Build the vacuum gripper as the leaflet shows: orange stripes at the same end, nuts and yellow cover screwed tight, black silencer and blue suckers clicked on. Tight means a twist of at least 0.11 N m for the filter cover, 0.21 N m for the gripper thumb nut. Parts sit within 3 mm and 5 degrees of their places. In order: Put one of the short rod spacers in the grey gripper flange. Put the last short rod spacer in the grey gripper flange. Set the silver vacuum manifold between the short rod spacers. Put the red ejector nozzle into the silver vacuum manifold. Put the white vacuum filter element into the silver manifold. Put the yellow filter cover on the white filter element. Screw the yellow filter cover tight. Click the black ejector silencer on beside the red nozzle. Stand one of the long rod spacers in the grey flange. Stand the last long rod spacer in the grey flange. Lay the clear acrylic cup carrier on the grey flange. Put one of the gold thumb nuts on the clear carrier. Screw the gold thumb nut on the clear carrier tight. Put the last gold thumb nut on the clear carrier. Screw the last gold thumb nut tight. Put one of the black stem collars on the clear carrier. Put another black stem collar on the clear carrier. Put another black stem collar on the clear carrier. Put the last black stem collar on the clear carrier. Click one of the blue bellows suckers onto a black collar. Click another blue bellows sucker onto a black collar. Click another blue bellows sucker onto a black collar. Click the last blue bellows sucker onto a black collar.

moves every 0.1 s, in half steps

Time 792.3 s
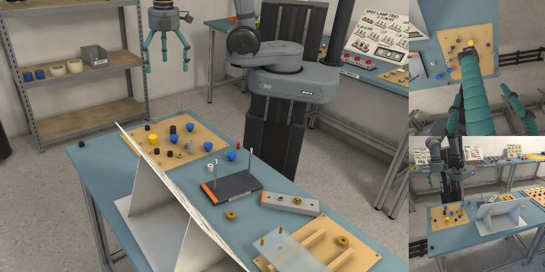C532 R470597518500600500408500538128e522498509

B519531421
B517530424
B514528427
B511527431
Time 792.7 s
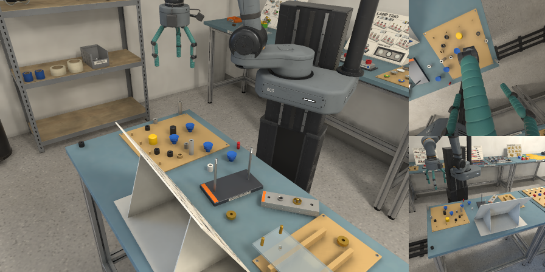C532 R477597529500600500418500557128e527498510

B508525435
B506523439
B505521444
B504519450
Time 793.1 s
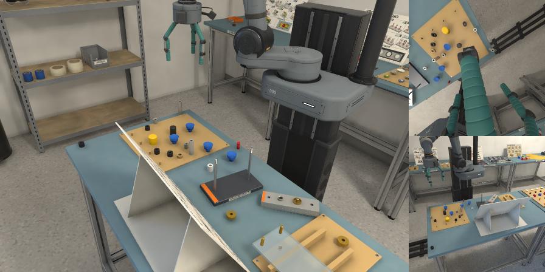C532 R489597542500600500432500573128e532498513

B503517456
B501514461
B500511467
B501509473
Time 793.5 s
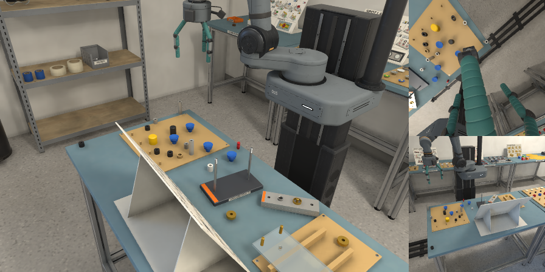C532 R497597549500600500441500581128e537498515

B501507480
B500505487
B500502493
hold
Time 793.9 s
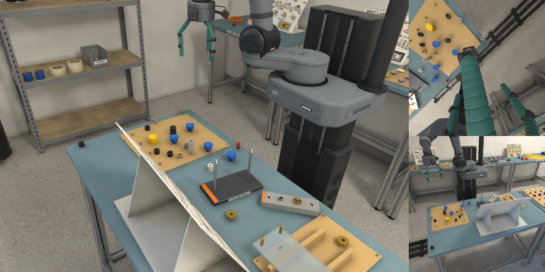C532 R500597552500600500445500583128e538498515

hold
hold
hold
hold
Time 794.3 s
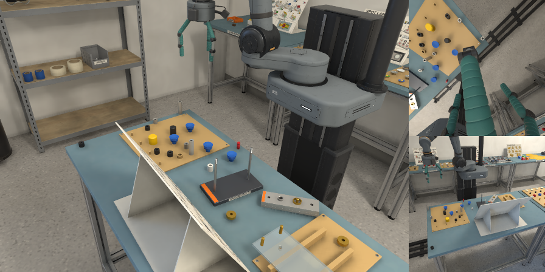C532 R500597552500600500445500583128e538498515

hold
hold
R493508498
R486516497500500500460
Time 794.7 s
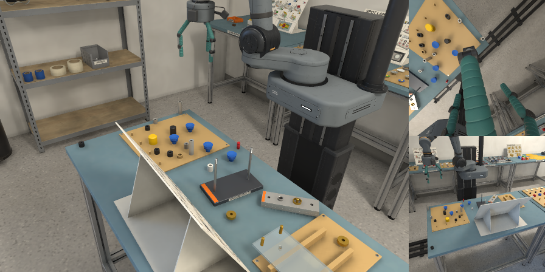C532 R499598552500600500445500583128e538498515

R472532494500500500460
R458546491500500500460
R445560489500500500460
R435570487501500501460
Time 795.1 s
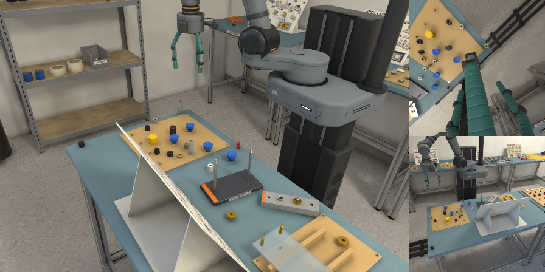C532 R489609550501600500445501583102e528501519

R431576486501500501460
R430576484500500503460
R430576484500500503460
R430576484501500504460
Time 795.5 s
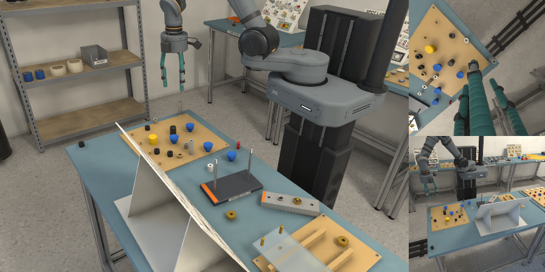C532 R476624547501600499445501584071e510510524

R428576486503498503462
R428574486
R431576486500500503500
R435576487
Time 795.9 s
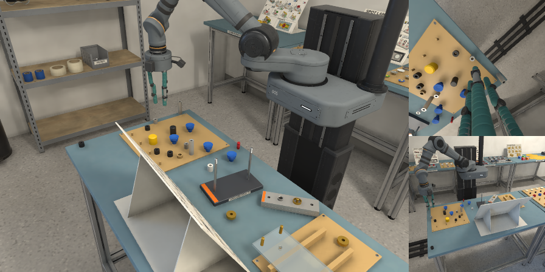C532 R461641544502600500445501583035e495523526

R449568490
R462558492
R479542495
R493526498
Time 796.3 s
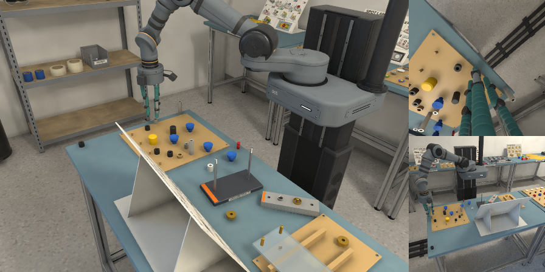C532 R452655543501600500445501583033e486535526

R499512501
hold
hold
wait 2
R501506499
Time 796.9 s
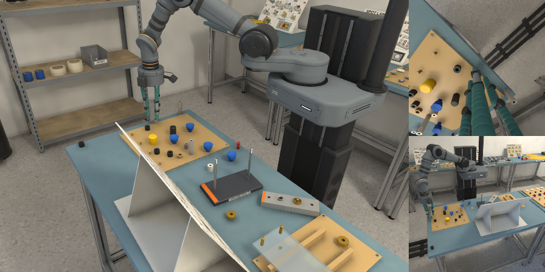C532 R452655543500600500445500583033e486536526

R503516500
R504528502
R501536501
R501530501
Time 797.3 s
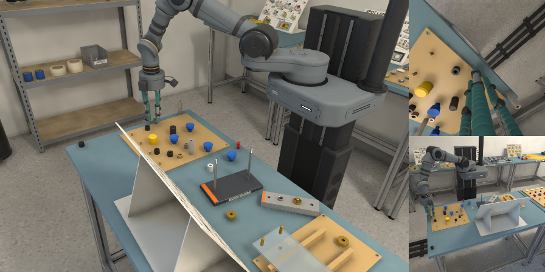C532 R453661543500600500445500583033e484540527

R500520500
R500510500
hold
hold
R500500500500500500477
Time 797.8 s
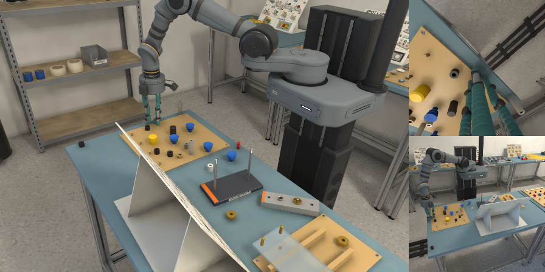C532 R453664543500600500445500583033e484542528

hold
hold
hold
hold
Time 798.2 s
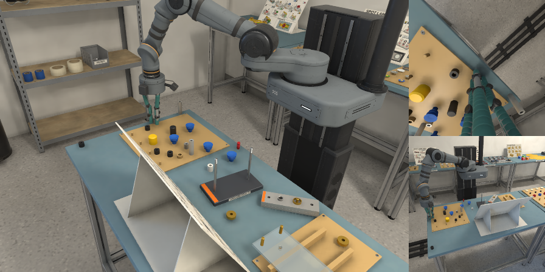C532 R453664543500600500445500583017e484542528

hold
hold
hold
R500500500500500500504
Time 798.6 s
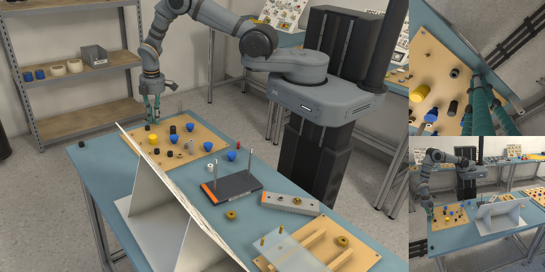C532 R453664543500600500445500583016e484542528

hold
hold
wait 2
R501490499
R503480497
